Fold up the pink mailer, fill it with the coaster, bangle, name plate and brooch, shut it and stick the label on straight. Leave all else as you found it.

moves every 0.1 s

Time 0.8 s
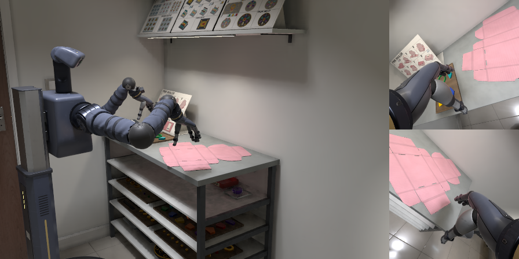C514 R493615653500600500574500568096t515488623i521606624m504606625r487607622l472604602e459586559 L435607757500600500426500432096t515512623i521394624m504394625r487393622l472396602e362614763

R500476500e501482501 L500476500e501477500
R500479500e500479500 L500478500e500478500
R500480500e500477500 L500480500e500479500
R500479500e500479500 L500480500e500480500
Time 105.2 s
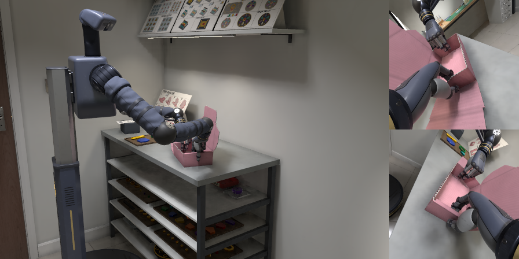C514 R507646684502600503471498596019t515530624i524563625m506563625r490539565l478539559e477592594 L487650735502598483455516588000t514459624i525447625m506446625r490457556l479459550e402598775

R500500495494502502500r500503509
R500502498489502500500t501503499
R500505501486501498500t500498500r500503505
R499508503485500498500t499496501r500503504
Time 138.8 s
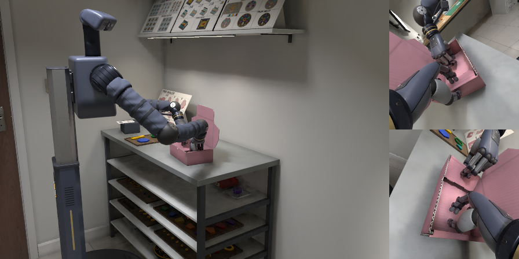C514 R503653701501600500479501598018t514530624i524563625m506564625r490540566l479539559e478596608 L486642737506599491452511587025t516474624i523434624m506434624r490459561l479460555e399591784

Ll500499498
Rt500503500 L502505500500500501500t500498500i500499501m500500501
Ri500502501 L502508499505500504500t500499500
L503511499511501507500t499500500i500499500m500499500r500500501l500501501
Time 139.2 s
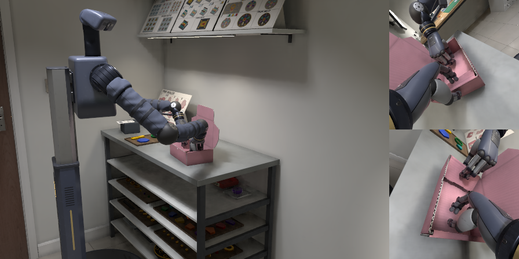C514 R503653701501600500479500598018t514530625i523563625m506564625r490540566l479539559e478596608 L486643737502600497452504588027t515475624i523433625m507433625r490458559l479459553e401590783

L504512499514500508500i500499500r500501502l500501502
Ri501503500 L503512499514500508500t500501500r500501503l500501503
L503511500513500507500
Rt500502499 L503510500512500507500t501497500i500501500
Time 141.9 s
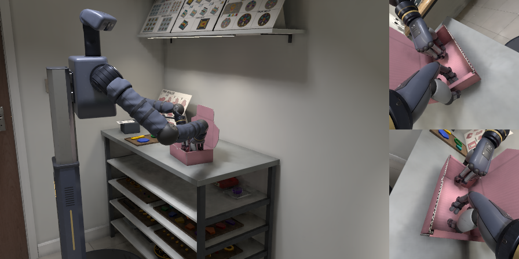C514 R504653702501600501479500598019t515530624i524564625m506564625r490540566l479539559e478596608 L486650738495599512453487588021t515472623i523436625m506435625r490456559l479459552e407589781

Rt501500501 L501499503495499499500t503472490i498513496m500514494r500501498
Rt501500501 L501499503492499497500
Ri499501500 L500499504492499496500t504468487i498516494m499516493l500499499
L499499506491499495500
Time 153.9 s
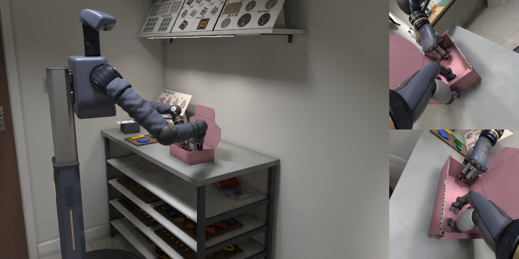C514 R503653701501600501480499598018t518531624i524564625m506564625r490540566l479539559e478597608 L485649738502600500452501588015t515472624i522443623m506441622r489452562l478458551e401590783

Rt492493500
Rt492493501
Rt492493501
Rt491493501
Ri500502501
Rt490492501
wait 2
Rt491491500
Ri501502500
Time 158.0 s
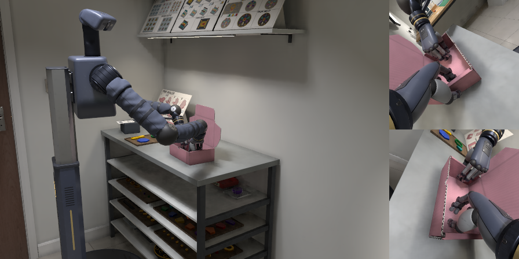C514 R502653701501600501479499598019t514530624i524564625m506564625r490540566l479539559e478597608 L485649738502600500452501588015t515472624i522443623m506441622r489453561l478458551e401590783

hold
hold
Rt500488502
Ri500504501
hold
Rt500488502
Ri500504501
Rt500488502
hold
hold
Rt501488502
Ri500504500
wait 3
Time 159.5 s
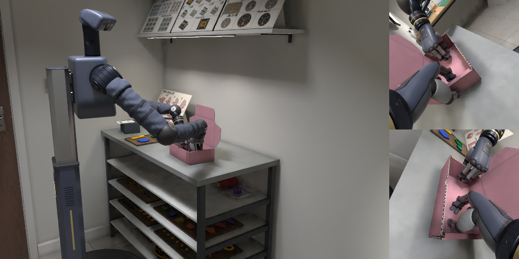C514 R503653701501600501479500598020t515530624i524567625m506564625r490540566l479539559e478597608 L485649738502600500452501588015t515472624i522443623m506441622r489453561l478458551e401590783

hold
Ri500501501
Ri500500501
hold
Ri500499500
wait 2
Ri500499500
R502513496499500501500i500498500
hold
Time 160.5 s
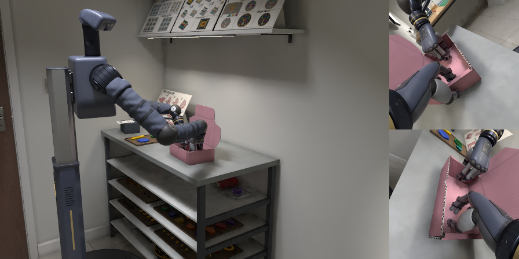C514 R503653702501600501480499598020t515530624i524566626m506564625r490540566l479539559e478597608 L485649738502600500452501588015t515472624i522443623m506441622r489453561l478458551e401590783

hold
Rt499488501 L498506508496493502500t501484496i501499501m500499501r500502500
Ri500497499 L497499509497490502500t500490498i501495502m500496502l500501501
L498496509t500499500i501492502m500493503r501504501l501502506
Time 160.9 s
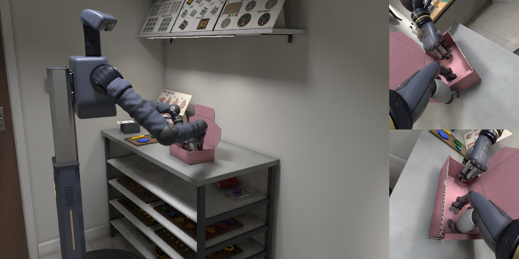C514 R503653702501600501480499598020t516529624i524565625m506564625r490540566l479539559e478597608 L484648739500600500447500585016t515471624i523440624m506439623r489452563l478459552e400590784

L499492508t501504500i501490501m500492502r501506504l501502507
L500487506497497500500t500506501i501493501r501508503
R502511494t499490502 L502480501i500495501m500496501l500501503
R502503496500499501500t499491502 L503469500t500504500i500497500m500497500l500500502
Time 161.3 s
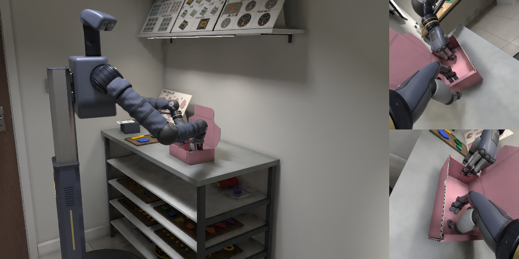C514 R503653702501600500479500598021t516528624i524563625m506564625r490540566l479539559e478597608 L484640741501600498444502583029t515476625i524431626m506431625r490460567l479461559e398588786

R502492499500497501500t498492502 L501462501499497501500i500497500m500497500
R501473507500495500500i500501500 L497468508499492501500t500504500i500496500m500496500
R499456514500494500500t500502500i500504501m500503501 L491479514500488500500
R499453514500494500500t501506499 L487488519500485500500t500505500i500495500m500495500
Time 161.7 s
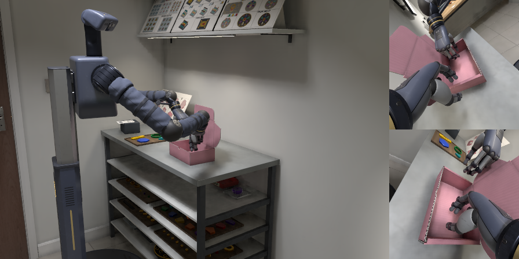C514 R503643704500600500473500596029t514520626i524564625m506565625r490540566l479539559e481593610 L482629744500600498436502576036t515479625i524428625m506428625r490460566l479461560e394583791

R503457507500496500500t501504498i500505500m500505500 L485493521500484500500t500503500i500497500e475489514
R511469489t501500499i500505500m500505500 L480498522500486500500t500505500i500495500m500495500
R519482472500503500500t500499500i500503500m500503500 L474501524500488500500t500503500i500497500
R523491461500506500500t500494500i500507500m500506500 L466503527499491500500t500506500i500494500m500495500
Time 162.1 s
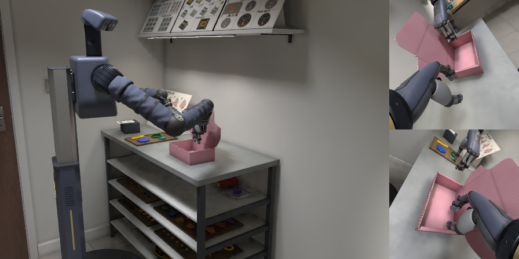C514 R509628699501600500473500596032t515523625i524570626m506570626r490540566l479539559e485587607 L471627756501600498419502559047t515484624i524422625m506422625r490460566l479461560e380578797

R524495456500507501500i500505500 L459504530499493500500t500503500i500497500m500497500
R522497460500509500500 L457505532500494500500t500506500i500495500m500494500
R519498467500511500500 L458506532500495501500t500503500i500497500m500497500
R514499475500514500500 L459506532500495501500t501506500i500494500m500494500
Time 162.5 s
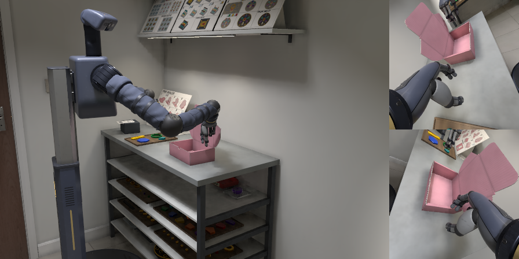C514 R519626682500600500488500599041t515519624i524575626m506575625r490540566l479539559e482584594 L452629769501600497414502551058t514489625i524417625m506417625r490460566l479461560e359568801

R510499482500517500500e494494479 L459505532500494500500t501503500i500497500m500497500
R508500485500518500500 L458505532500494500500t500506500i500494500m500494500
R507500486500518500500 L457505531499494500500t500504500i500497500m500497500
R507500487500518500500 L458505531499494500500t500506500i500494500m500494500
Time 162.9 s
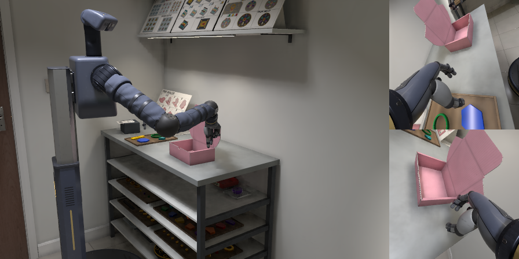C514 R522626675500600500516500599041t515519624i524575626m506575625r490540566l479539559e480582585 L433631783502600497410503543069t515495625i524411626m506411625r490460566l479461560e342552801

R508500487500518500500 L459505532500494500500m500496500
R508499486500518500500 L459505531500494500500t500505500i500495500m500495500
R507500486500518500500 L461505529500495500500
R507500486500518500500 L470504523500496501500
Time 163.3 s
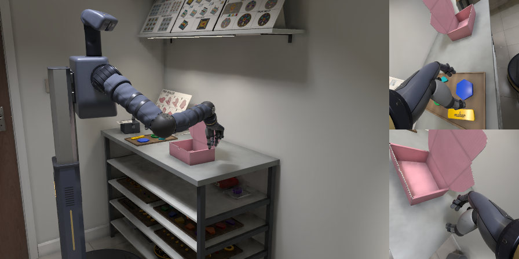C514 R526626669500600500543500590041t515519624i524575626m506575625r490540566l479539559e477581579 L416633796502600497406503535080t515501625i524406626m506406625r490460566l479461560e334536798

R508499487500518500500 L480502516500497500500
R508499487500518500500 L490501508
R507500487500517500500
R506500490500513500500
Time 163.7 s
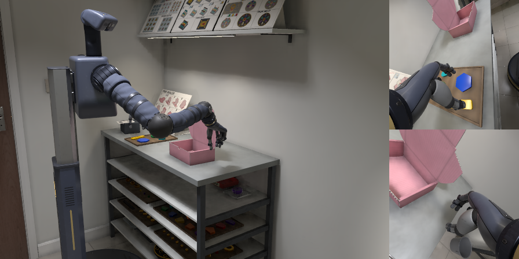C514 R529625664500600501565500576041t515519624i524575626m506575625r490540566l479539559e474581576 L412633799503600497406503533080t515501625i524406626m506405625r490460566l479461560e333533797

R504499493500509499500
R501500497
R500500499499501500500
hold
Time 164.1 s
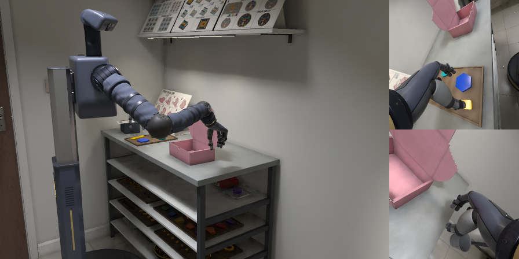C514 R530625662501600500569499572041t515519624i524575626m506575625r490540566l479539559e473581575 L412633799502600497406503533080t515501625i524406626m506405625r490460566l479461560e333533797

hold
R500501500
hold
R499500500 L499500499
R498500499 L498499499
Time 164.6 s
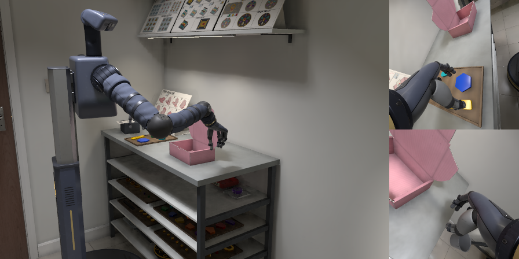C514 R530625663500600500569500572041t515519624i524575626m506575625r490540566l479539559e474581575 L412634799502600497406503533080t515501625i524406626m506405625r490460566l479461560e333533797

L498499499
hold
hold
hold
L506507498
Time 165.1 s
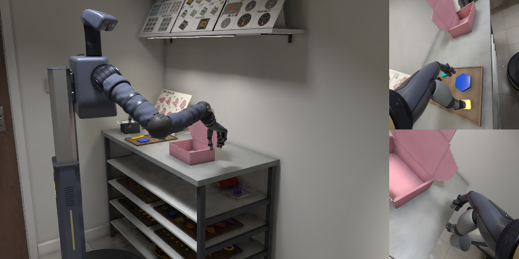C514 R530625662500600500569500572041t515519624i524575626m506575625r490540566l479539559e473581575 L411633799502600497406503533080t515501625i524406626m506405625r490460566l479461560e332532797

L512514496
L518522494501501501500t500495500i500502500m500503500r500500499l500500499
L522527493t500501500i500499500m501500500l501500500
L518528494501500500500t500496500i500502500m500502500l500500499
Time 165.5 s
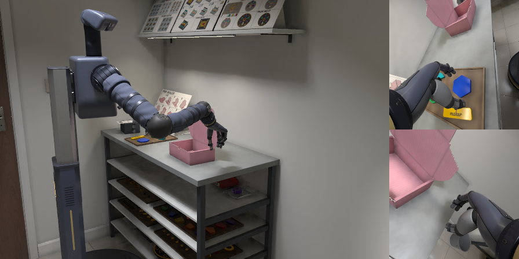C514 R530625662501600500569500572041t515519624i524575626m506575625r490540566l479539559e473581575 L419642796501600498406502534077t515499625i524406626m506407625r490460566l479461559e337543800

L510524497t500502500i500499500m500499500l500500501
L504519498501500500500i500501500
L500515499i500499500
R500500500 L499510500
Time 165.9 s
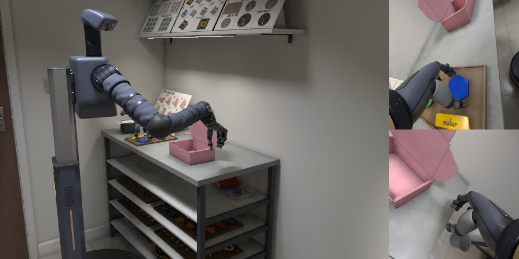C514 R530625662501600500569500572041t515519624i524575626m506575625r490540566l479539559e473581575 L422652795501600499406502534079t515500625i524406626m506406625r490460566l478461560e340552800

L500506500l501500500
L500504500
hold
Lt500499500
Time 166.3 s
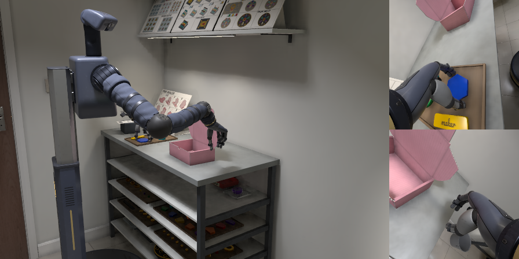C514 R530625662501600500569500572041t515519624i524575626m506575625r490540566l479539559e473581575 L422652795501600499406501534080t515501624i524406626m506406625r490460566l479461560e341553800

Lt500492500i500507500m500509500
Lt500488500i500511500m500512500
Li500511500
Lt500487500i500510500m500512500
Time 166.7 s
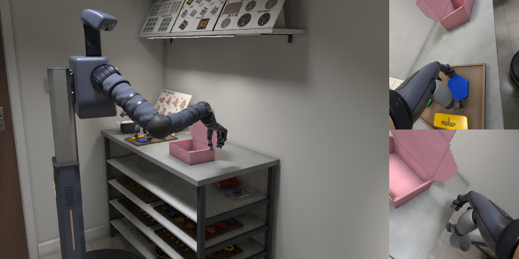C514 R530625662501600500569500572041t515519624i524575626m506575625r490540566l479539559e473581575 L421652796501600499406501534068t515498624i524416626m506415625r490460566l479461560e341552800

Lt500487500i500499500m500505500
Lt500499500m500505500
Lt500496501i499501500m500501500
Lt500492501i499505500m500503500r500500499l500500499
Lt500486500i500507499m500505499r500500497l500500497
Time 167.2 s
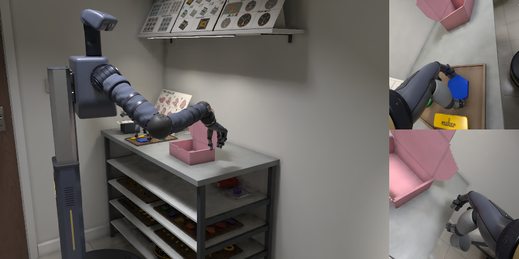C514 R530625662500600500569500572041t515519624i524575626m506575625r490540566l479539559e473581575 L422652796501600499406501534067t515498624i523416626m506416625r490460566l479461560e341553800

Lt500485500
L500501500r500500497l501500497
L500497500m500505500r500500497l501499498
L500492499i499506500l501499498
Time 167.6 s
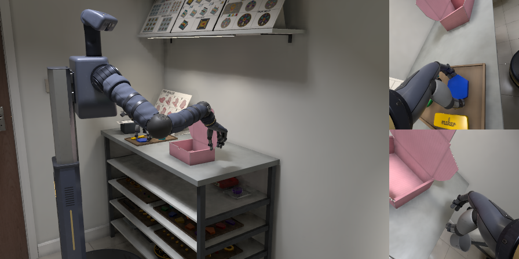C514 R530625662500600500569500572041t515519624i524575626m506575625r490540566l479539559e473581575 L421652796501600499406501534065t515496624i524417625m507416625r490460562l479460556e340552800

L500487499t501486500m499506499r500500497l500500498
L501482499
L501477500r500499497l500500498
L500472501
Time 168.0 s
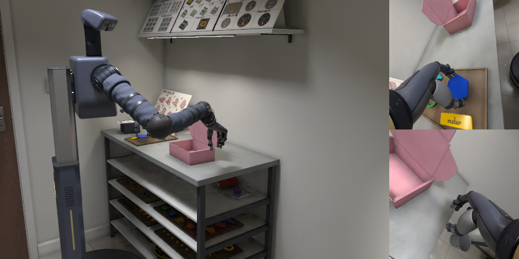C514 R530625662500600500569500572041t515519624i524575626m506575625r490540566l479539559e473581575 L422645795501600499406502534065t515496624i523416625m506416625r490460559l479460554e339547800

L500467500r500499498l500499498
L500473499
L500487499
Lm500506499r500499499l500499499
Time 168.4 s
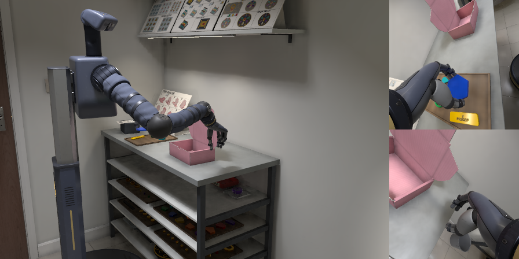C514 R530625662501600500569500572041t515519624i524575626m506575625r490540566l479539559e473581575 L422634795501600499406502534065t515496624i523416625m506416625r490459557l478459552e336539799

hold
hold
Lr499498499
L501499499
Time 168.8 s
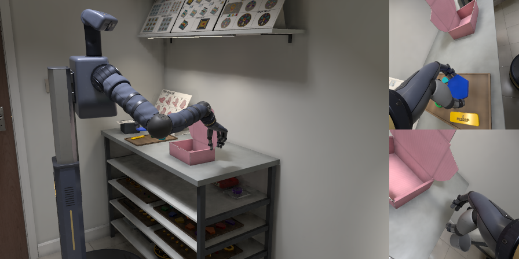C514 R530625662500600500569500572041t515519624i524575626m506575625r490540566l479539559e473581575 L422634796501600499406502534065t515496624i523416625m506416625r490458556l478458551e336540799

L506499495
L513498488500498500500
L523498479500497500500
L532497471500496500500
